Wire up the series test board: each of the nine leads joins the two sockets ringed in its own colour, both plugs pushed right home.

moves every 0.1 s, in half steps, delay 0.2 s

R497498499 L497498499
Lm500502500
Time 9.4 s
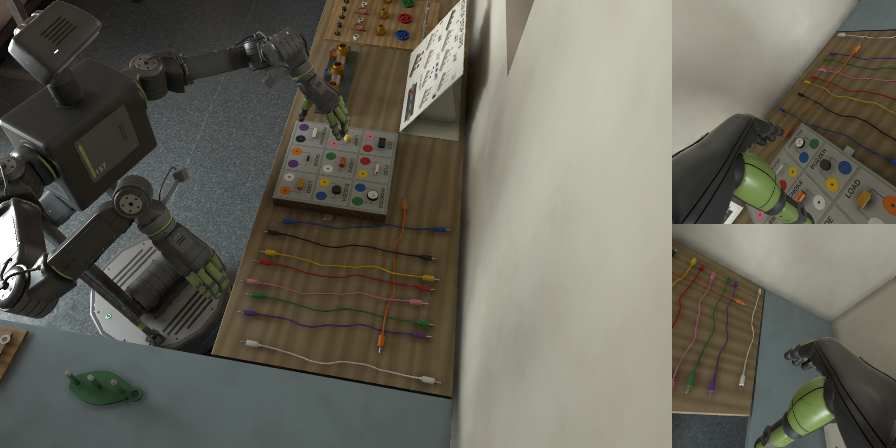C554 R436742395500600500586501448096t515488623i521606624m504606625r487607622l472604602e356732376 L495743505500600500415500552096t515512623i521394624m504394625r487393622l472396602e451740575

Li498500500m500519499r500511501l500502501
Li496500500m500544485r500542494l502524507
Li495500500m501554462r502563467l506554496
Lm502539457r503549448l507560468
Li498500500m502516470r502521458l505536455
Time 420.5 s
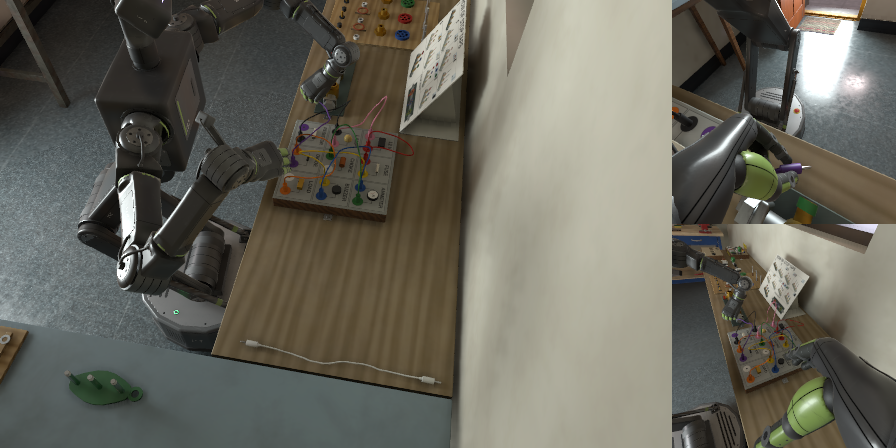C554 R460717446470586541581500559096t515488623i521606624m504606625r487607622l472604602e410730388 L486795598491590543579480558001t515466625i516443626m506456566r490458559l478459553e457723628

L487432499467496485500
L486438485469496484500t501488496i501511496l500499499
L485444469469496484500t502489497i501510497m500500499
L484458456469496484500
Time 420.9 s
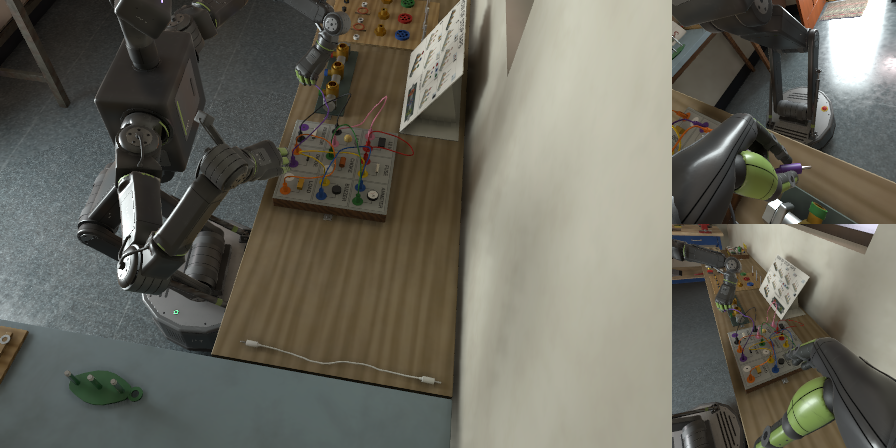C554 R460716446471587541581500559096t515488623i521606624m504606625r487607622l472604602e410731388 L484781597501598520575486565002t515465625i516443626m506455564r490458557l478459552e445719639

L484472449469496484500i502511497
L484482444468498483500t501487496i502513496r500499499
L483488440468498483500t501485495i502514495e474504514
L483494440468498483500t502483494i503516494
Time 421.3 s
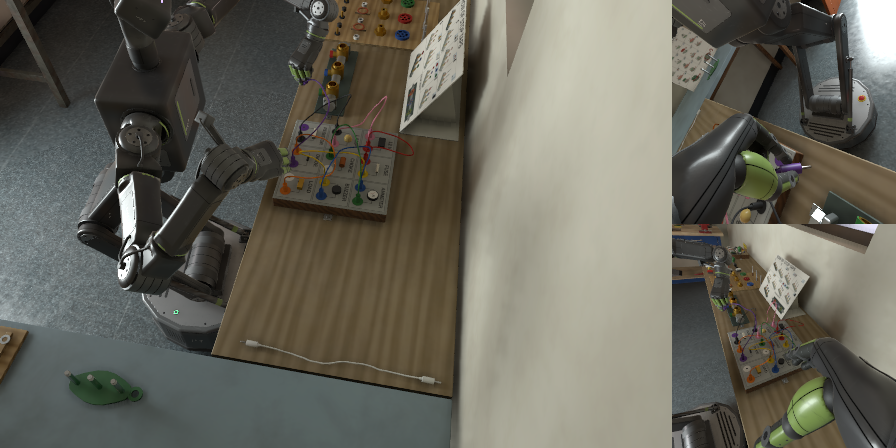C554 R460717446470586541581500559096t515488623i521606624m504606625r487607622l472604602e410731388 L481772584516599494571493570002t516465625i516443626m506455563r490457557l478458552e435720645

L486496440468498483500t502481494i503517493
L492502439468498480500t503480493i503519492
L497510443468500480500l500500499
L499534465470500479500
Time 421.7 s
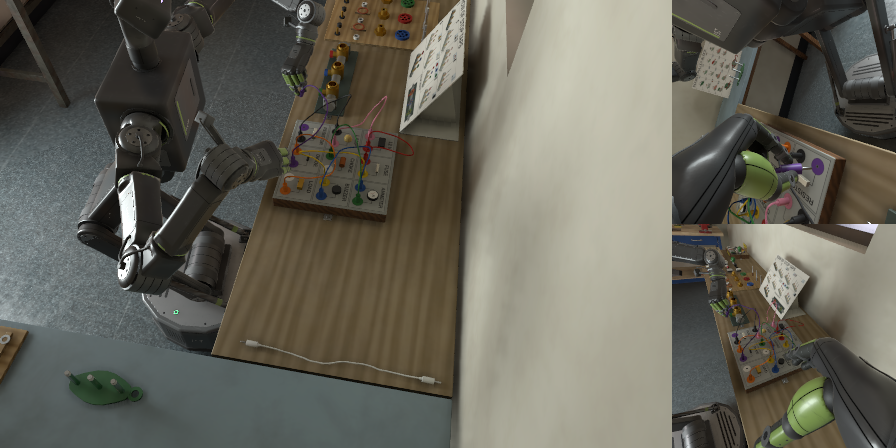C554 R460717446471586541581500559096t515488623i521606624m504606625r487607622l472604602e410731388 L479772569530591471570500572001t515465625i518444626m506455563r490457556l478458551e430723647

L500556486471500480500t500488496i499510496m500500499
L499560498474500481500t501487495i499511495
L498552504478500483500t500499501i498499501m500502511r500503510l501503509
L497530502t501501501
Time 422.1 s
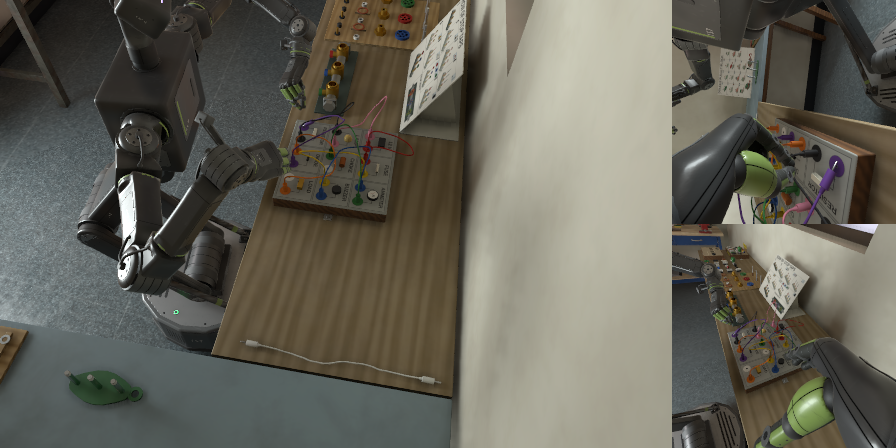C554 R460717446471586541581500559096t515488623i521606624m504606625r487607622l472604602e410731388 L480780563541579455570504571000t514459623i518449624m506455563r490457556l478458551e427727649

Lt502494498i501506498m500500507r500501506l501501506
Lt502485494i502514494m500499498r500499498l500499498
L500498500500500500500t502484494i502515494m500500497r500500497l501500497
Lt502494498i501505498m500500497r500500497l501499497
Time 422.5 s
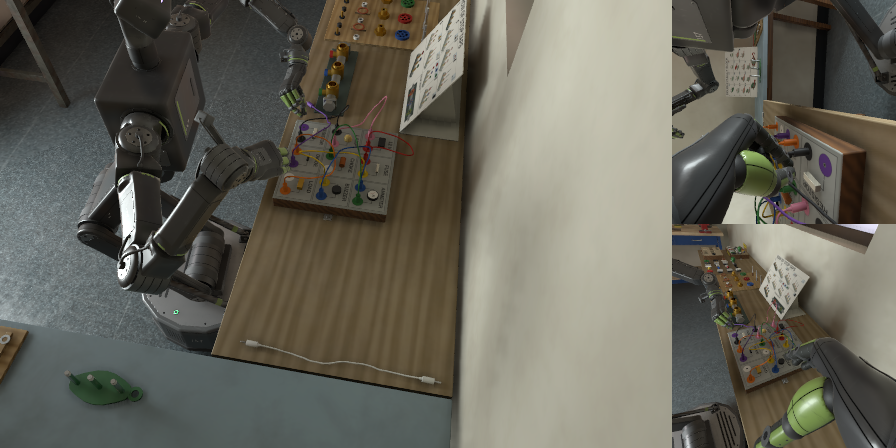C554 R460716446471587541581500559096t515488623i521606624m504606625r487607622l472604602e410731388 L480785563546573449570506571000t514459624i517449625m507457573r490459565l479461559e424730650

Lt502498499i501502499m500500497r500500497l501499498
Li501502499m500500497l500500498
Lm500500498l500500499
L495486503506500506500t501500499i500499500m500499500
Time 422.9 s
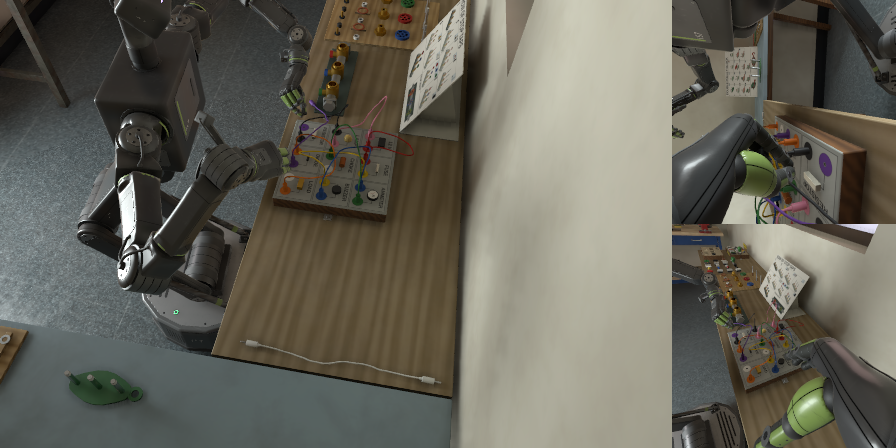C554 R460716446471587541581500559096t515488623i521606624m504606625r487607622l472604602e410731388 L480785563546573449570506571000t514459624i517448625m507456568r491459560l479460554e424730650

L494468509516500514500t501506500i499493501m500500504r500500502l500500502
L495460518523500518500t500512501i498487501m500500506r499500504
L497460528529500520500t500512501i498488500m500500506l500501505
L502466537530502521500m500500503r500499503
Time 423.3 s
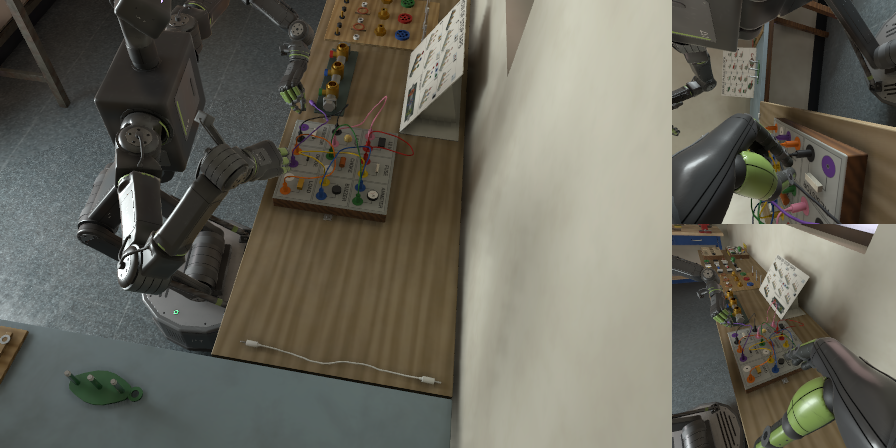C554 R460716446471587541581500559096t515488623i521606624m504606625r487607622l472604602e410731388 L479781565540580455570505571000t515463623i517444626m507456570r491459561l479460555e425728650

L505474542531502523500t500503500r500500502
L507482545531502523500r500500502
L510486546530502521500r500501501
L510492546531502519500
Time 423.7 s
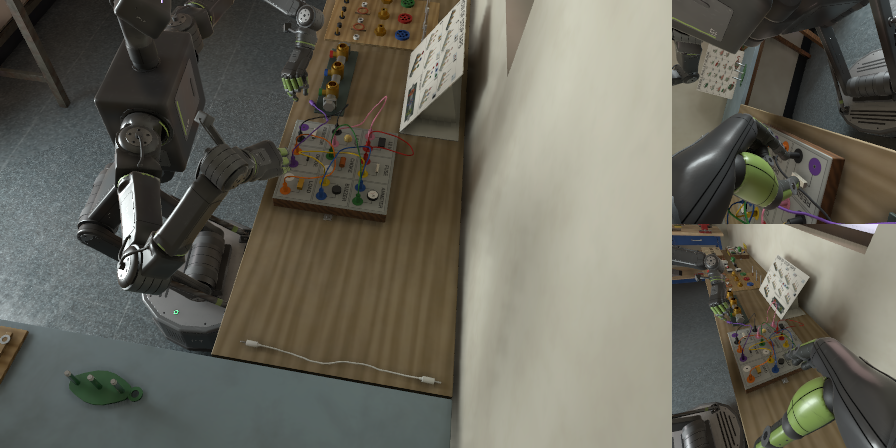C554 R460717446471587541581500559096t515488623i521606624m504606625r487607622l472604602e410731388 L479775574525593475570500571012t515472624i515434625m507456574r490459565l479461559e429725648

L510498546531502519500e533484481
L511508543532502520500t500499500e539480475
L513518539533504519500e541490474
L511528533532504517500e545496469
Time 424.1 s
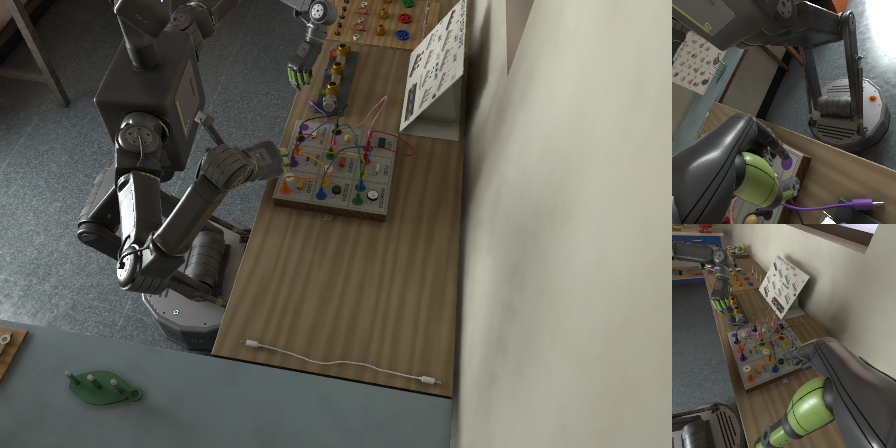C554 R460716446471587541581500559096t515488623i521606624m504606625r487607622l472604602e410730388 L481774585510599496572496570013t515473624i515434625m507456574r490460566l479461559e436722644

L513534528532504517500
L511540521532504517500
L511544514532506517500
L509548511531506516500
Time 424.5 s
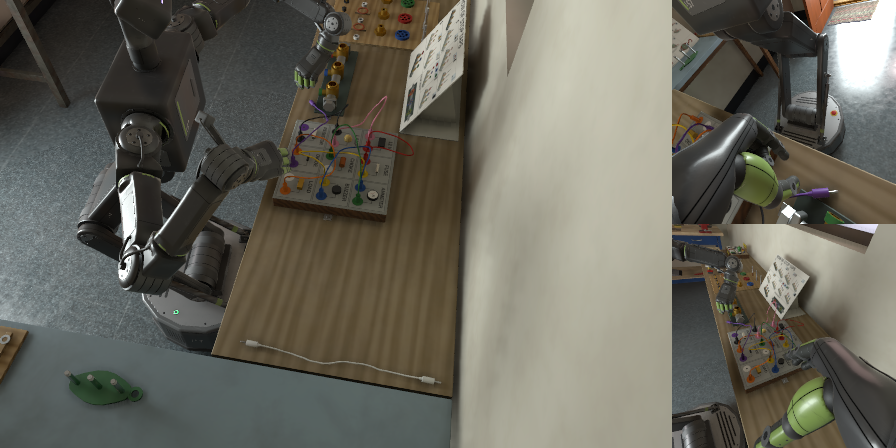C554 R460717446471587541581500559096t515488623i521606624m504606625r487607622l472604602e410731388 L484781593495598521575490566012t515472624i515434625m507456574r490460566l479461559e446720638

L510548508530506514500
L508544505527506513500
L506536501523504509500
L504534502513502506500
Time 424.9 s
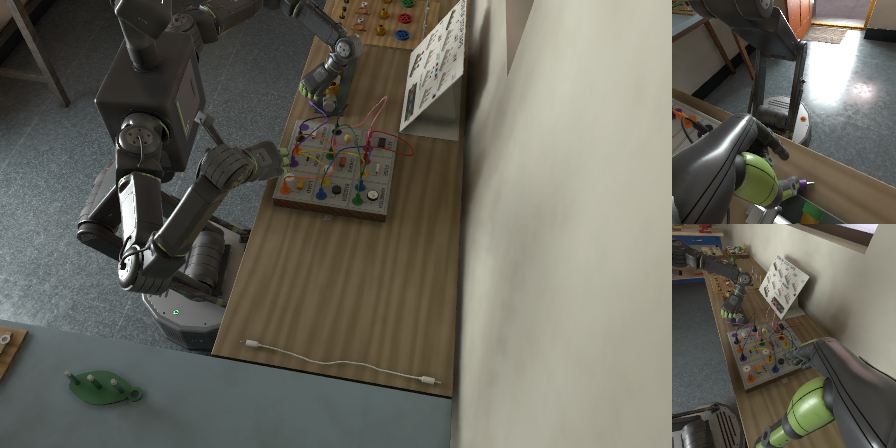C554 R460717446471587541581500559096t515488623i521606624m504606625r487607622l472604602e410731388 L486792596484589543579485559012t515472624i515434625m507456574r490460566l479461559e457723628

L505538504
L503534505e510512486
L502524503
L502512499
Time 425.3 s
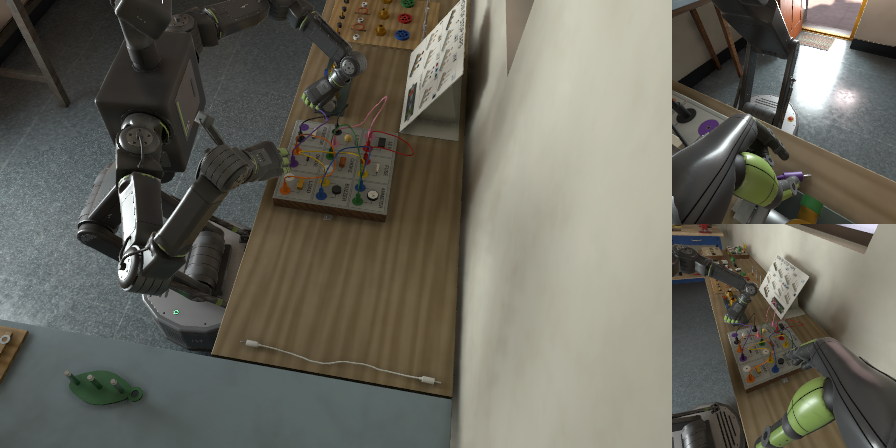C554 R460717446471586541581500559096t515488623i521606624m504606625r487607622l472604602e410731388 L487800597481584551580484557012t515472624i515434625m507456574r490460566l479461559e463728622

hold
L498500501
hold
hold
L498502504500506496500
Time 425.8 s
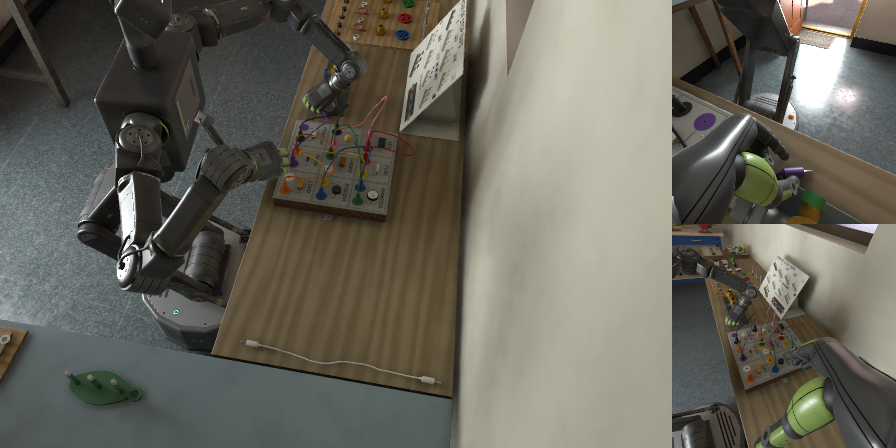C554 R460717446471586541581500559096t515488623i521606624m504606625r487607622l472604602e410730388 L488803597481584550580484557012t515472624i515434625m507456574r490460566l479461559e463729620

L496506505502514492500
L494508506501516490500
L494508506499514491500
L498508504500508493500
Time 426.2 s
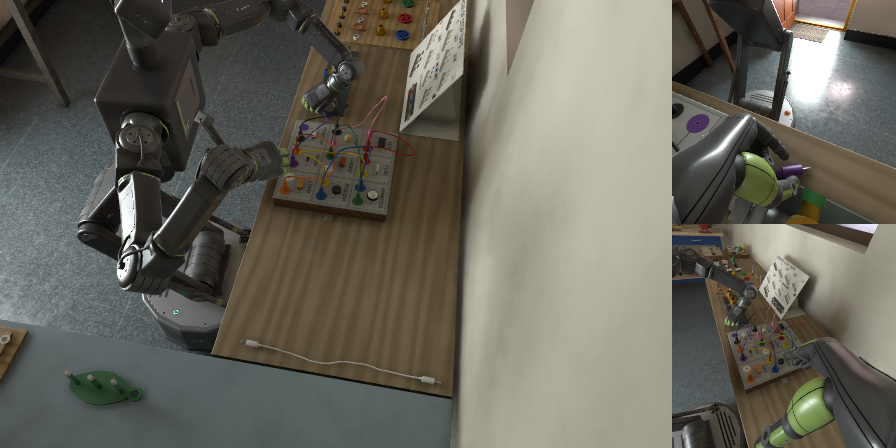C554 R460717446471586541581500559096t515488623i521606624m504606625r487607622l472604602e410730388 L488804598488584552583480551012t515472624i515434625m507456574r490460566l479461559e463728621

L497508502501504497500
L497506502
hold
hold
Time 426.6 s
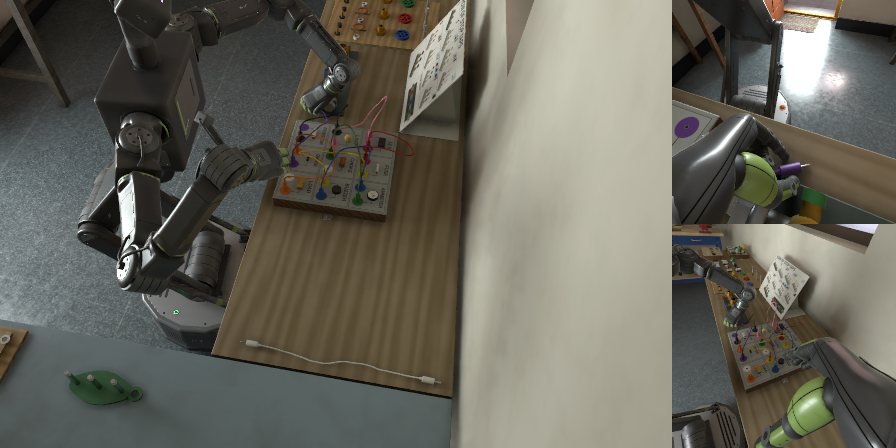C554 R460717446471586541581500559096t515488623i521606624m504606625r487607622l472604602e410730388 L487806598494585553585477547011t515472624i515435625m507456574r490460566l479461559e462728622

Lt500498500i499499501
Lt500496500i500502501
L498504504t500495500
Lt500496500i500504500
Lt499495500i500505500
Lt499495500i500505500
